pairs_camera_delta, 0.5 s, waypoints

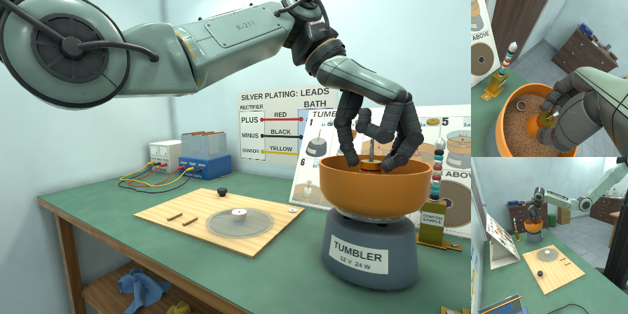R 220 1 411, 4 98 18, 81 7 -58, 32, tips 19 30 148, 31 81 150, 8 82 150, -14 51 69. Camera 272, -4 -98 -18

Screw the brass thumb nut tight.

position x=+0 y=+0 z=+0 rotation rx=-1.4 ry=-39.3 rz=-7.4 grip=+1 thumb thumb_x=+0 thumb_y=+0 thumb_z=+0 index index_x=+0 index_y=+1 index_z=+0 middle middle_x=+0 middle_y=+1 middle_z=+0 ring ring_x=+0 ring_y=-2 ring_z=+9
